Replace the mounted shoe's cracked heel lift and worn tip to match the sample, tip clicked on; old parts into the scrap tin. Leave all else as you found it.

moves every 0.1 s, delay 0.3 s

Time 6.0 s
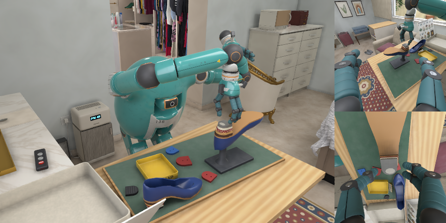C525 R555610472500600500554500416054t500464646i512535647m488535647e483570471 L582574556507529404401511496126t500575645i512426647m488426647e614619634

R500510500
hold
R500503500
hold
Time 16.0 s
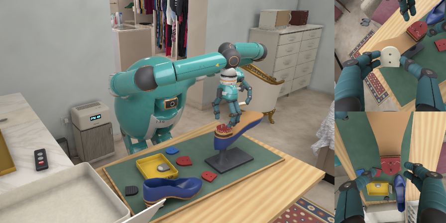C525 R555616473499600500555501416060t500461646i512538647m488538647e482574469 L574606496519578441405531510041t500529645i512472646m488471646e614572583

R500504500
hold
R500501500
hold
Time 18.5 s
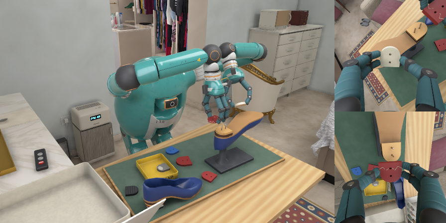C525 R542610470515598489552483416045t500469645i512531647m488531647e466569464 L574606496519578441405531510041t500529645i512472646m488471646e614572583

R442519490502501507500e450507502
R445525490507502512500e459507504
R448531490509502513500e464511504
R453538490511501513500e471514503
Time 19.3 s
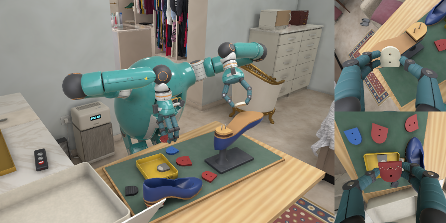C525 R495631461506600493550491414045t500469645i512531647m488531647e418578461 L574606496519578441405531510041t500529645i512472646m488471646e614572583

R493534498501501501500
R497522500
R499513500
R500506500
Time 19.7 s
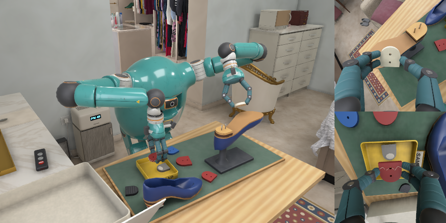C525 R488648460500600499549499413045t500469645i512531647m488531647e414584461 L574606496519579441405531510041t500529645i512472646m488471646e614572583

R501503500
hold
hold
hold
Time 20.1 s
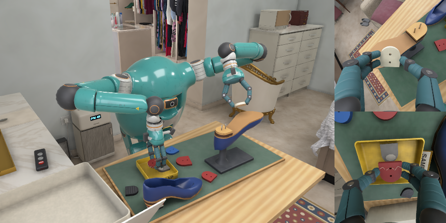C525 R488653460500600500549500413045t500469645i512531647m488531647e413586461 L574606496519578441405531510041t500529645i512472646m488471646e614572583

R495501498
R490503495
R489510495
R492515496
R496516498
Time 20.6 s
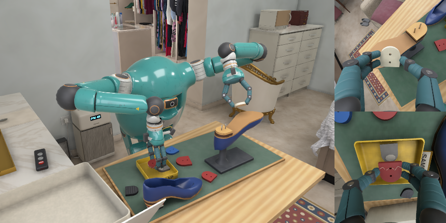C525 R486654459500600500549499413045t500469645i512531647m488531647e412586461 L574606496519578441405531510041t500529645i512472646m488471646e614572583

R499512499
R500507500
hold
hold
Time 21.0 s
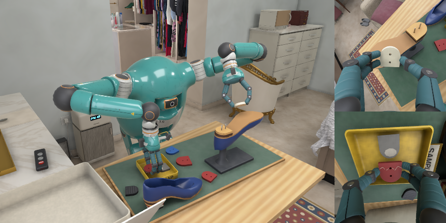C525 R484659458500600500549499413045t500469645i512531647m488531647e410588462 L574606496519579441405531510041t500529645i512472646m488471646e614572583

hold
Rt500506499i500495499m500495499
R500499500t500501500i500499500m500499500
Rt500499500i500502500m500502500e502497500
R500498500t500498500i500503500m500503500
R500494500t500497500i500504500m500504500
R500490501t500495500i500504500m500504500
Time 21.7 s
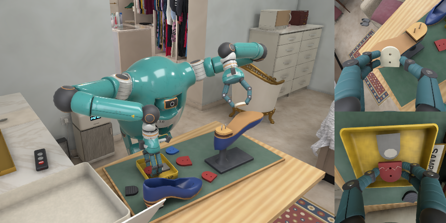C525 R484660458500600500549500413047t500468646i512532647m488532647e410589462 L574606496519579441405531510041t500529645i512472646m488471646e614572583

R501482500500502500500i500502500
R502478500500504500500m500501500
R511473498498508499500
R522469496495513496500
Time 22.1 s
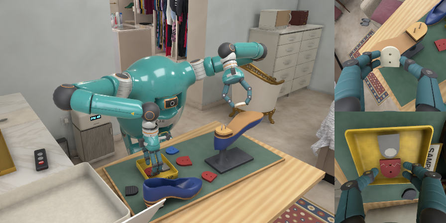C525 R484657458501600500549499413055t500464646i512536647m488536647e410587462 L574606496519579441405531510041t500529645i512472646m488471646e614572583

R532471494490519491500
R538477493486523486500e514490497
R541483494486524482500 Le500500502
R542487494488524479500
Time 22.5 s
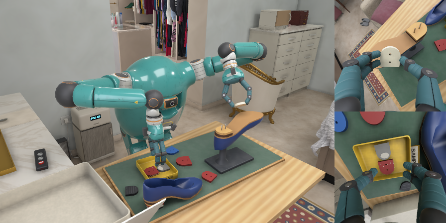C525 R490645457504600494534493406057t500462646i512536647m488536647e413584461 L574606496519579441405531510041t500529645i512472646m488471646e614572583

R543489492491524477500
R542493492495524477500
R542495492502523481500
R541497491508521488500
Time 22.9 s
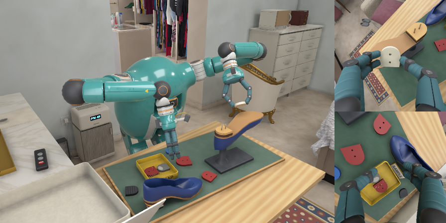C525 R508638453524592471495471404057t500462646i512536647m488536647e420581460 L574606496519578441405531510041t500529645i512472646m488471646e614571584

R539498490516519499500
R536498491522517509500
R532499492522514514500
R529500493520511515500
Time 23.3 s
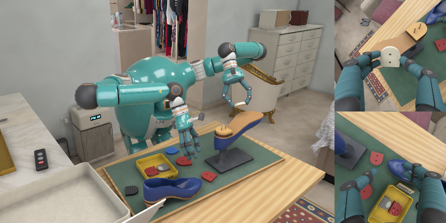C525 R528636449531590469456485412057t500462646i512536647m488536647e437584456 L574606496519578441405531510041t500529645i512472646m488471646e614571584

R525505494516510514500
R522510495511510511500
R515521496506507507500
R507534497e512514502
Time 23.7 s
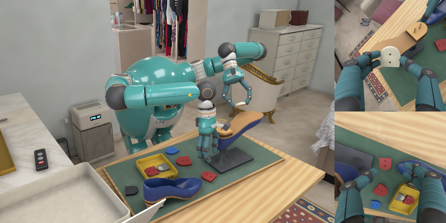C525 R540636447509599492443499418057t500462646i512536647m488536647e457585457 L574606496519579441405531510041t500529645i512472646m488471646e614571584

R501540498500501500500
R499536499
R500527500
R500516499
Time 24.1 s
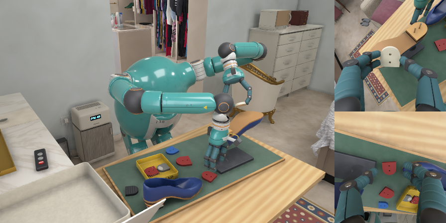C525 R545647446500600500437500422057t500462646i512536647m488536647e472590460 L574606496519578441405531510041t500529645i512472646m488471646e614571584

R500508500
R500504500
hold
R500501500
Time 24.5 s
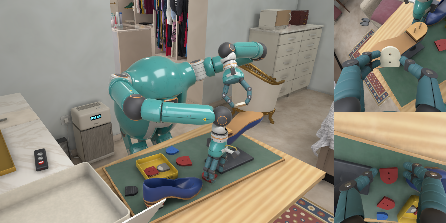C525 R545657446500600500437500423057t500462646i512536647m488536647e472595459 L574606496519579441405531510041t500529645i512472646m488471646e614571584

hold
hold
hold
R498499503
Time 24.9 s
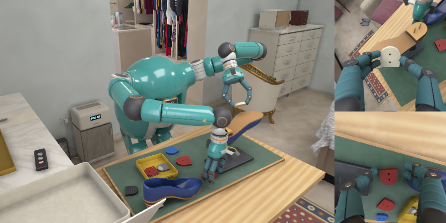C525 R545658446500600500437500423057t500462646i512536647m488536647e471596459 L574606496519578441405531510041t500529645i512472646m488471646e614571584

R496500505
R494501507
R493501508
R494502509500500501500
R495504508
